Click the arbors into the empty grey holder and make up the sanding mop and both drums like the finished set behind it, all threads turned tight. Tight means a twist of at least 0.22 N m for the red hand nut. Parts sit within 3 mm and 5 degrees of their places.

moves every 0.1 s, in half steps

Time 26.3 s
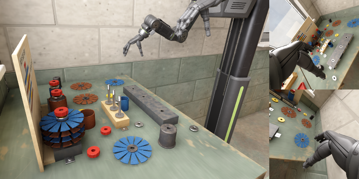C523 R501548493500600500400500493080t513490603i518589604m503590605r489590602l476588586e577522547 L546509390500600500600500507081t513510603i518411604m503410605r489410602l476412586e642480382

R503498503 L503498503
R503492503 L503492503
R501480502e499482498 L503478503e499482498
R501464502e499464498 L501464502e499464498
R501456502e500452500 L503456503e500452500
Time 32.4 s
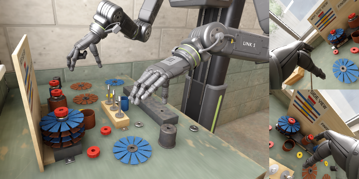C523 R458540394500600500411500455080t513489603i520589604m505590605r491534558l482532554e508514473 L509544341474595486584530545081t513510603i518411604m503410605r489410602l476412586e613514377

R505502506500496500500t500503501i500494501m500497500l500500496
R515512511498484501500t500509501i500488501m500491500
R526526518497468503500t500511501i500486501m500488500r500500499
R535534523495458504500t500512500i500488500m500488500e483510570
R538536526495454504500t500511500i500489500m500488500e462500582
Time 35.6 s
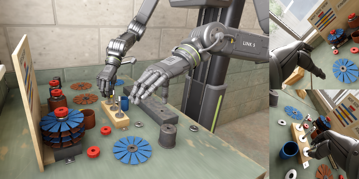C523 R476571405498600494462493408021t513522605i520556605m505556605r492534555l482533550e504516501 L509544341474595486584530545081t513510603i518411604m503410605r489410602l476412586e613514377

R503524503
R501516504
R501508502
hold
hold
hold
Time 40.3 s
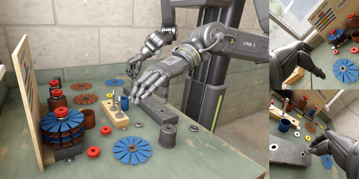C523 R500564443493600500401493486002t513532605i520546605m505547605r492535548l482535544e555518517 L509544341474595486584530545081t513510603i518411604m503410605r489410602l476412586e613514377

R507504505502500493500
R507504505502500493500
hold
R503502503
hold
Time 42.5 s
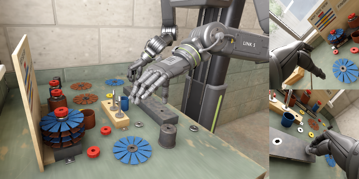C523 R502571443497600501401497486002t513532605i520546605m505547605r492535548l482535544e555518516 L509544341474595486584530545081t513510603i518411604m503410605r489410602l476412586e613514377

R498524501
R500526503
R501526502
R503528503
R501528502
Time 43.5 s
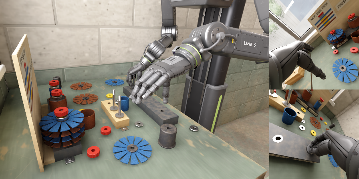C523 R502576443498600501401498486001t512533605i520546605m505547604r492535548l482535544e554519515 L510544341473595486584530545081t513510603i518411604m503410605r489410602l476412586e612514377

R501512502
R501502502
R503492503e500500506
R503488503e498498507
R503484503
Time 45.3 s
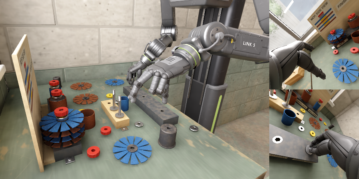C523 R502575443497600501401497486002t512533605i520546605m505548605r492535548l482535544e554518516 L509544341474595486584530545081t513510603i520411604m505410605r492467560l483468554e613514377

R501494502t501506498i499497499m500497499 L500500506t500498501i500505501m500503500r500499496
R501484502t500502500i500499500m500499500 L490506522500506497500t500492501i500511501m500508500
R501470502t500499500i500501500m500501500 L478512545502512493500t500489501i500514501m500512500l500500499
R501462502t500499500i500501500 L462522572504520489500t500488501i500512500m500512500
R500460503t500498499i500502499m500502499 L449528591505524485500t500488500i500511500m500512500
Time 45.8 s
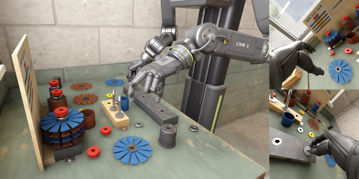C523 R502570443497600501401497486005t512531605i520548606m505549606r492535548l482535544e555518516 L506546347476596488588526540064t513500605i520425606m505422605r492466555l482467550e610515377

R498450504498504501500t500497500i500502500 L443534603506528482500t500488500i500511500m500512500
R494438505495508504500t500493500i500506500m500505500r500500501l500500501 L440534609506528482500t500489500i500511500m500512500
R478422511492512509500t500489500i500511500m500511500r500500503l500499503 L441534610506530482500t500489500i500512500m500512500
R460416518489516515500t501487500i500513500m500513500e523494496 L443532606507528484500t500490500i500506500m500511500
R434436530487520519500m500508500r500500503l500498504e514496498 L452528591505526485500t500491500i500505500m500505500
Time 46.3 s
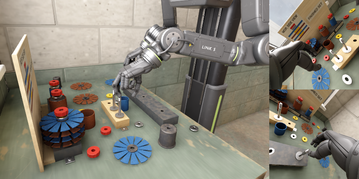C523 R500558444494600498401493492021t512523605i520556605m505557605r492535550l482534546e558517517 L495554368487599495596514523032t513485605i520441606m505439605r492466555l482467550e595519380

R412468538486522520500r500500503 L462522572504520489500t500496500m500503500
R396506544486524517500r500500502l501499502 L477512544502512493500t500500499
R389532545485524513500r500500502l501500501 Lt500495499i500504499m500504499r500500499l500500499
R386546548485526510500l500500501 Lt500498500i501500500m500501500r500501500l501500500
R387552546485524505500r500499501l500500501 Li500499500r500500501
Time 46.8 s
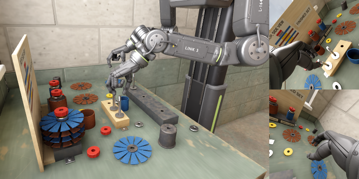C523 R478555453481598490402482510035t513516605i520563605m505563605r492535554l482533549e553519517 L488557381494600499599506512020t513477604i520446605m505445605r492466555l482467550e588520381

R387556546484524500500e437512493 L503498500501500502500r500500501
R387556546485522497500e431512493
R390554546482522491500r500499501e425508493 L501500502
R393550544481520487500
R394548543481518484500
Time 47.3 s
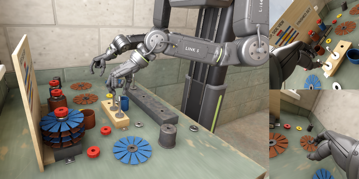C523 R451569463481596480406488531035t513515605i520563605m505563605r492534555l482533550e538521515 L488557381493600499599507512021t513477605i520444605m505444605r492466556l483467550e589520381

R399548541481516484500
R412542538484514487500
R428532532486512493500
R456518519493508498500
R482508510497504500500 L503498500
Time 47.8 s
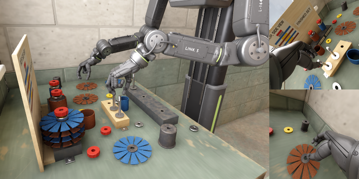C523 R432578470487595470409500541035t513515605i520563605m505563605r492533555l482533550e523520513 L488558381493600499599507512021t513477605i520444605m505444605r492466556l483467550e589520381

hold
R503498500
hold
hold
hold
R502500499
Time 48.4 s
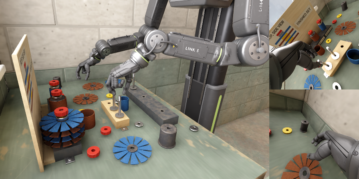C523 R432578471487595470409500541035t513515605i520563605m505563605r492533555l482533550e522520512 L488557381493600499599507512021t513477605i520444605m505444605r492466556l483467550e589520381

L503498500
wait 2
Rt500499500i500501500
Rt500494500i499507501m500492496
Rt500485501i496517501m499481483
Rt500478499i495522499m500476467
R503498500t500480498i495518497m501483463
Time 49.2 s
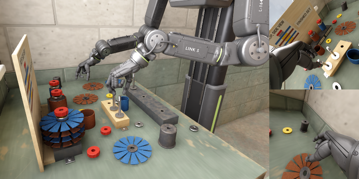C523 R432578470487595470409500541047t513502606i517580607m504543588r492533555l482533550e522520512 L488557381493600499599507512021t513477605i520444605m505444605r492466556l483467550e589520381

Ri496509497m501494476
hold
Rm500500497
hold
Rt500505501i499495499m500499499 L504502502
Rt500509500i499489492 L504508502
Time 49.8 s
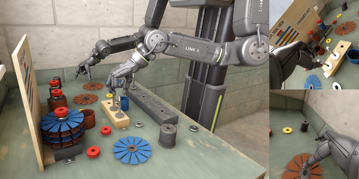C523 R432578470487595470409500541059t513490603i513585605m505537563r492533555l482533550e523520512 L488557381493600499599507512021t513477605i520444605m505444605r492466556l483467550e589520381

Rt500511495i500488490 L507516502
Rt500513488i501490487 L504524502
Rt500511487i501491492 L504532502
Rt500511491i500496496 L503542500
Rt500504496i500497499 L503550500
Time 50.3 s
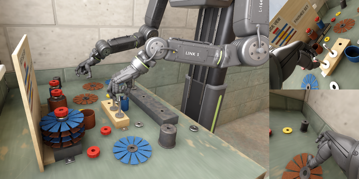C523 R432578470487595470409500541029t513510592i513567591m505536563r492533555l482533550e523520512 L489563381493600499599507512021t513477605i520444605m505444605r492466556l483467550e590521382

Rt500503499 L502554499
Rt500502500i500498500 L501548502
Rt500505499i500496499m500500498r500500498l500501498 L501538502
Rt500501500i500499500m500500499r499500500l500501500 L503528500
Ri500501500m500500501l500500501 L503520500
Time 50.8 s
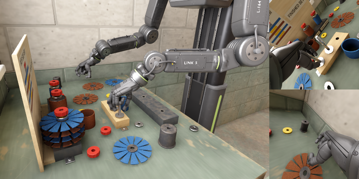C523 R432578470487595470409500541022t513515590i514563591m505536561r492533554l482533549e523520512 L489574381493600499599507512021t513477605i520444605m505444605r492466556l483467550e589521384

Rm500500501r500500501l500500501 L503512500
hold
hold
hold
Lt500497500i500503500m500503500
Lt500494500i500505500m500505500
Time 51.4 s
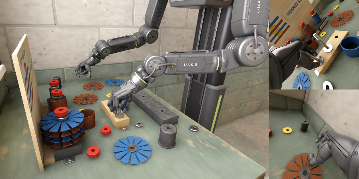C523 R432578470487595470409500541025t513513591i513565591m505536562r492533555l482533550e523520512 L489575381493600499599507512018t513476605i520445605m505445605r492466556l483467550e589521384

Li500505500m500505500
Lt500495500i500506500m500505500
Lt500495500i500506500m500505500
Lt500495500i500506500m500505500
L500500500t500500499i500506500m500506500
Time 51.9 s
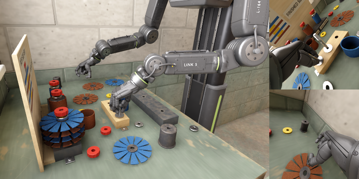C523 R432578470487595470409500541025t513513591i513565591m505536562r492533555l482533550e523520512 L489575381493600499599507512005t513470605i520452606m505452606r492466556l483467550e589521384

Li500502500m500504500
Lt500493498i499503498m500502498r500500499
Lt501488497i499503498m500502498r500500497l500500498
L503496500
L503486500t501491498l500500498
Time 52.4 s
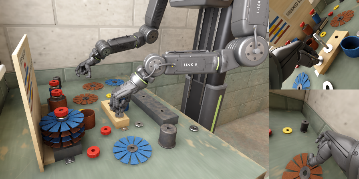C523 R432578470487595470409500541025t513513591i513565591m505536562r492533555l482533550e523520512 L489575381493600499599507512002t513468604i520454606m506453606r492466553l482467548e588521384

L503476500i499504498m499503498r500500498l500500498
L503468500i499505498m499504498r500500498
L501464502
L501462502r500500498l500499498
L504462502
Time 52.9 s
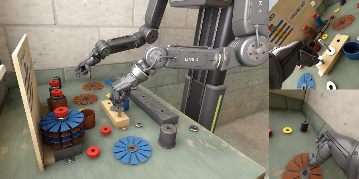C523 R432578470487595470409500541025t513513591i513565591m505536562r492533555l482533550e523520512 L489568381493600499599507512002t513468605i520454605m505453605r492466551l482467546e589521383

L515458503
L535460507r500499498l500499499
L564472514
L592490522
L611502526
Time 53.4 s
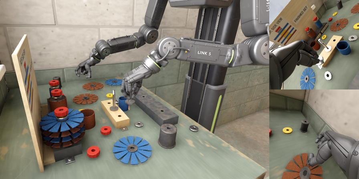C523 R432578470487595470409500541025t513513591i513565591m505536562r492533555l482533550e523520512 L501562383493600499599507513002t513468605i520454605m505453605r492465549l482466544e599520383

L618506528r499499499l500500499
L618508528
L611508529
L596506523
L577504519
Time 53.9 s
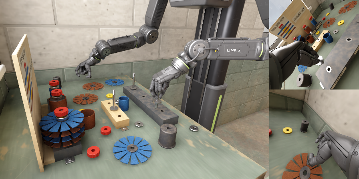C523 R432578470487595470409500541025t513513591i513565591m505536562r492533555l482533550e522520512 L525564389493600499599507512002t513468605i520454605m505453605r491465548l482466543e623511387

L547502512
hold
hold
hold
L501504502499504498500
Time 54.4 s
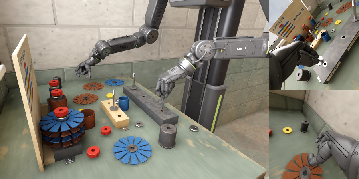C523 R432578470487595470409500541025t513513591i513565591m505536562r492534555l482533550e522520512 L529564390493600499599507512002t513468605i520454605m505454605r491465548l482466543e628508388

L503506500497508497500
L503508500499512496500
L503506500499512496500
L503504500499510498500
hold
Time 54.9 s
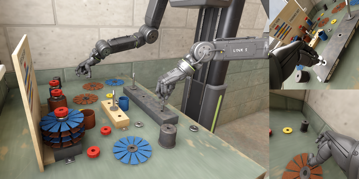C523 R432578470487595470409500541025t513513591i513565591m505536562r492534555l482533550e522520512 L529566390495600498600505504002t513468605i520454605m505454605r491465548l482466543e627508384

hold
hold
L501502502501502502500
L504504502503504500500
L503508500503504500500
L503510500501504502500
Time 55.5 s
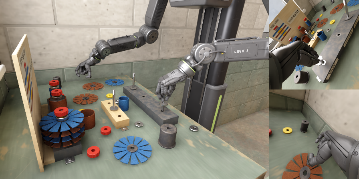C523 R432578470487595470409500541025t513513591i513565591m505536562r492533555l482533550e522520512 L530567390495600499600505502002t513468605i520454605m505454605r491465548l482466543e627507382

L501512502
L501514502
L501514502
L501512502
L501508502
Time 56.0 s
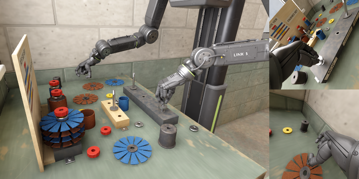C523 R432578470487595470409500541025t513513591i513565591m505536562r492533555l482533550e522520512 L529570390494600500600506501002t513468605i520454605m505454605r491465548l482466543e627508382

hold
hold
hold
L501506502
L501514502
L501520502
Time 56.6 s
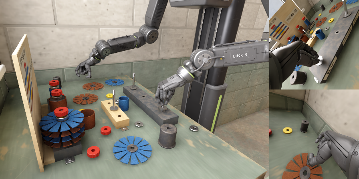C523 R432578470487595470409500541025t513513591i513565591m505536562r492533555l482533550e522520512 L529572390494600500600506501002t513468605i520454605m505454605r491465548l482466543e626508382

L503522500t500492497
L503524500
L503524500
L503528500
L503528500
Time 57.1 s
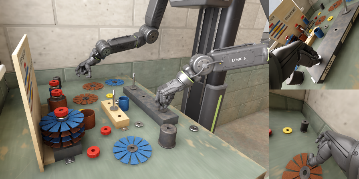C523 R432578471487595470409500541025t513513591i513565591m505536562r492534555l482533550e522520512 L529575390494600500600506501001t512468604i520455605m505454605r491465548l482466543e625509383

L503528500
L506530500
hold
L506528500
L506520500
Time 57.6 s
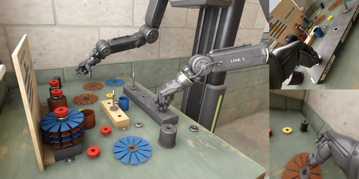C523 R432578471487595470409500541025t513513591i513565591m505536562r492533555l482533550e522520512 L529576390495600500600505501001t512469604i520456605m505455604r491465548l482466543e624509383

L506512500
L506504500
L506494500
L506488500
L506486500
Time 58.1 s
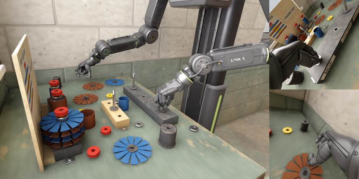C523 R432578470487595470409500541025t513513591i513565591m505536562r492533555l482533550e522520512 L529576390495600500600505501001t512468604i520455605m505454605r491465548l482466543e625509383

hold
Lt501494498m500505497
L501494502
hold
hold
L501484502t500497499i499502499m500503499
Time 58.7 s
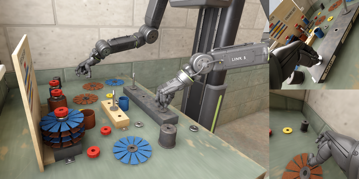C523 R432578470487595470409500541025t513513591i513565591m505536562r492533555l482533550e522520512 L529575390495600500600505501001t512467604i520454605m505453605r491465548l482466543e625509383

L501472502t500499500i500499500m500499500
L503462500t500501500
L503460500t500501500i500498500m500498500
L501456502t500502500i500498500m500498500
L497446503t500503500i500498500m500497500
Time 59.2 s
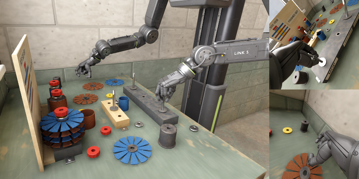C523 R432578470487595470409500541025t513513591i513565591m505536562r492534555l482533550e522520512 L529567390494600500600506501006t512469604i520451605m505450606r491465548l482466543e627507381

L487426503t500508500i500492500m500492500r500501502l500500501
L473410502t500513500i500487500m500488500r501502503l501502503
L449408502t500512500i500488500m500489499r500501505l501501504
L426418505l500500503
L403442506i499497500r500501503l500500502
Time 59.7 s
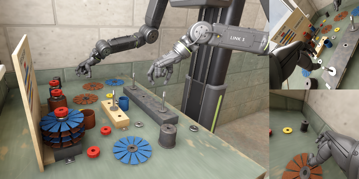C523 R432578470487595470409500541025t513513591i513565591m505536562r492533555l482533550e522520512 L521549391494600499600506502032t512483604i521438605m505438605r492466552l482467547e620510379

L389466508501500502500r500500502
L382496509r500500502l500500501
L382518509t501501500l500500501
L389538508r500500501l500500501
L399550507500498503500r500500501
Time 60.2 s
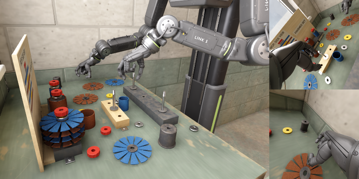C523 R432578470487595470409500541025t513513591i513565591m505536562r492533555l482533550e522520512 L495549392494600500600506502035t513484604i520437605m505437605r492466555l482467549e594520381

L416552506l501500501
L439546505
L464528501
L487514500
hold
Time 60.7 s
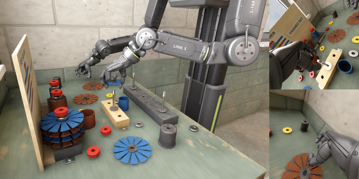C523 R432578470487595470409500541025t513513591i513565591m505536562r492533555l482533550e523520512 L482557393494600500600506502035t513485604i520437605m505437605r492466556l482467550e582521384

hold
hold
hold
hold
L502504499t500495500i500505500m500504500
L502506499
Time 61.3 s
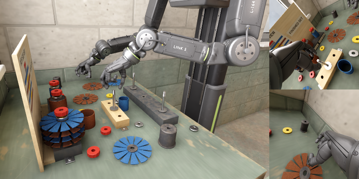C523 R432578470487595470409500541025t513513591i513565591m505536562r492533555l482533550e523520512 L482558393493600500600507502031t513483604i520440606m505439605r492466556l482467550e582521384

L502510499i500506500m500504500
L502510499t500496500m500504500
L503518500t500496499i500503499m500502499r500500499
L503526500t500499500i500501500m500501500r500499500
L503536500t500499500i500501500r500500499
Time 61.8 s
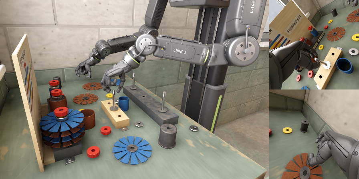C523 R432578470487595470409500541025t513513591i513565591m505536562r492533555l482533550e523520512 L482562393493600500600507502021t513478604i520445605m505442605r492466555l482467550e583521385

L503544500t500495499i500503500m500502500r500500498l500500499
L503550500t499500500i501500500m501500500r500501500l500501500
L503550500t500501500i500498500m500501500r500500501l500500501
L503542500l500500501
L503532500i500499500
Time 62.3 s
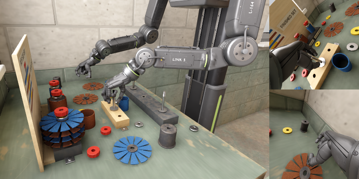C523 R432578470487595470409500541025t513513591i513565591m505536562r492533555l482533550e523520512 L482572393493600500600507502021t513477604i520444605m505444605r492466556l482467550e582522386

L503524500
L503516500
L502508499
hold
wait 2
Lt500496500i500505500m500504500
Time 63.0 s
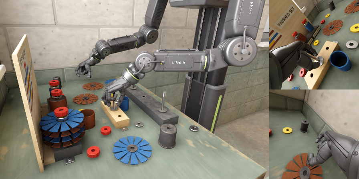C523 R432578470487595470409500541025t513513591i513565591m505536562r492534555l482533550e523520512 L482575393493600500600507502021t513478604i520444605m505444605r492466556l482467550e582522386

hold
Li500505500m500504500
Lt500497500i500505500m500504500
Lt500497500i500505500m500504500
Li500505500m500504501
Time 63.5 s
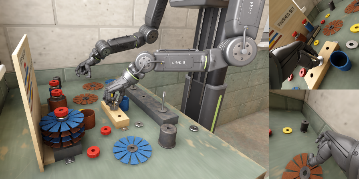C523 R432578470487595470409500541025t513513591i513565591m505536562r492533555l482533550e523520512 L482575393493600500600507502010t513473604i520451606m505449605r492466556l482467550e582522386

Lt500497501i500506500m500504501
Lt499497500i500506500m500505500
Lt500501500i499501499m500506499
Lt500496499i499503499m500502499
Lt501491497i498505498m500502498r500500498l500500498
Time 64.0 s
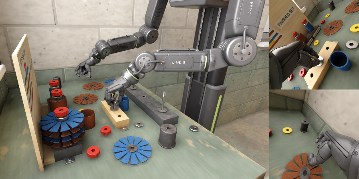C523 R432578471487595470409500541025t513513591i513565591m505536562r492533555l482533550e523520512 L482575393493600500600507502004t513472605i520455606m505456605r492466556l482467550e582522386

Lt501493498i499504499m500499499
L501492502m500501499r500500497
L501480502i499505499l501500498
L503470500r500500498
L503464500i499505498r500500498l500500498
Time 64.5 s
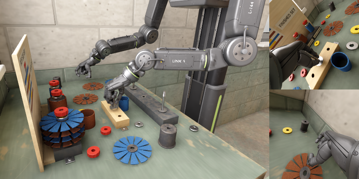C523 R432578470487595470409500541025t513513591i513565591m505536562r492533555l482533550e523520512 L482573393493600500600507502002t513470604i520455606m505455605r492466552l482467547e582522386

L503462500
L501460502t502493498r500499498l500499499
L507452505t502491498i499502499l500499499
L514442514t503490497l500499499
L534442531r500499498l500499498
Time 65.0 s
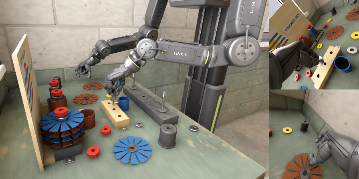C523 R432578470487595470409500541025t513513591i513565591m505536562r492534555l482533550e523520512 L483564393493600500600507502002t512471605i520458605m505456604r492466550l482466546e584522385

L558454553m500502500
L581476573t503491498
L591498583
L593514584
L590526584
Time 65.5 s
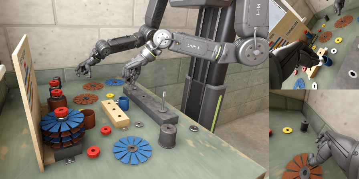C523 R432578471487595470409500541025t513513591i513565591m505536562r492534555l482533550e523520512 L499558409493600500600507503002t512471605i520458606m505456605r492465548l482465544e599522394

L580530576
L569530562
L548524544
L527514522
hold
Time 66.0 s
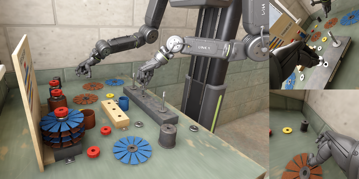C523 R432578471487595470409500541025t513513591i513565591m505536562r492533555l482533550e522520512 L513564421493600500600507503002t512471605i520458606m505456605r492465548l482465544e611518403

hold
hold
hold
L501500502496498495500e490504501
L501504502494494490500e483506504
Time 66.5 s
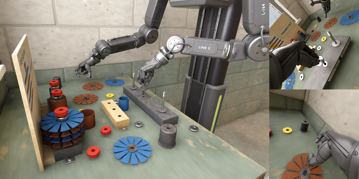C523 R432578470487595470409500541025t513513591i513565591m505536562r492534555l482533550e522520512 L513564421493600500600507503002t512471605i520458606m505456605r492465548l482465544e611519403

L500506503492492488500e477508507
L498504501492492488500
L500502503495494491500e483506504
hold
hold
